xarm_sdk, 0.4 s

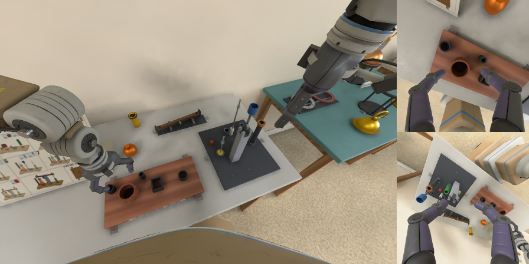R 328 -195 1154, 7 9 -99, -77 64 1, 52, tips 0 -38 147, 0 31 147. L 274 265 908, 4 5 -100, 73 -68 0, 70, tips 0 44 146, 0 -43 147. Base. Head 0 52. Camera 95 0 1387, 62 0 -79, 0 -100 0
right.set_servo_cartesian([328.1, -194.6, 1154.3, 179.7, 6.6, -129.6])
right.set_gripper_position(348)
right.move_thumb(0.0, -37.6, 146.5)
right.move_index(0.0, 30.6, 147.1)
left.set_servo_cartesian([274.4, 265.2, 907.6, -179.7, -3.7, 47.1])
left.set_gripper_position(473)
left.move_thumb(0.0, 43.8, 145.7)
left.move_index(0.0, -43.0, 146.6)
base.move(0.0, 0.0, 0.0)
head.move(0.0, 51.6)

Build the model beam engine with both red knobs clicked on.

right.set_servo_cartesian([381.3, -182.9, 1194.6, 179.7, 9.3, -112.3])
right.set_gripper_position(187)
right.move_thumb(0.0, -23.3, 143.9)
right.move_index(0.0, 15.6, 143.5)
left.set_servo_cartesian([305.3, 274.4, 929.5, -179.6, -5.2, 64.3])
left.set_gripper_position(479)
left.move_thumb(0.0, 44.3, 145.7)
left.move_index(0.0, -43.1, 146.6)
head.move(-0.1, 51.6)
